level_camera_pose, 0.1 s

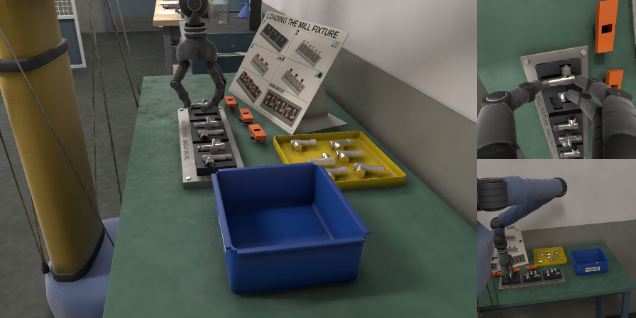R -109 391 1077, 2 100 -5, 100 -3 -5, 51, tips 0 -37 176, 15 43 179, -15 30 177. Base. Camera 456, 0 47 88, 100 0 0
R473598519502600495600497495051t500500500i500500500m500500500 B500500500

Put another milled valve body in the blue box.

R473596520502600495600498495036t500508498i500486497m500500499
